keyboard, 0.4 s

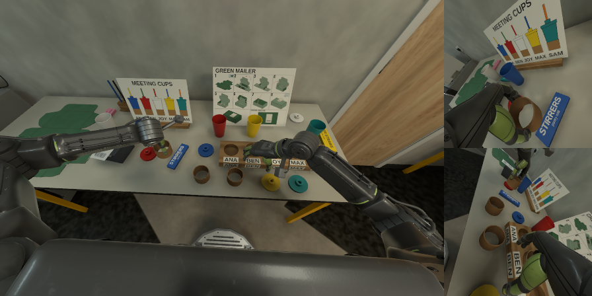R 143 531 309, 3 100 4, -82 0 57, 87, tips 15 -4 124, 23 98 125, 6 98 125, -10 40 66, -21 39 60. L -264 514 380, 0 100 0, 65 0 -76, 63, tips 15 -8 124, 24 -87 126, 6 -85 125, -10 -43 56, -22 -41 51. Base. Head 3 54. Camera 631, 0 81 59, 100 0 0

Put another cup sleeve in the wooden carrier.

R> a64 f14 s19 k2 q7 j1 x1 L> a1 x15
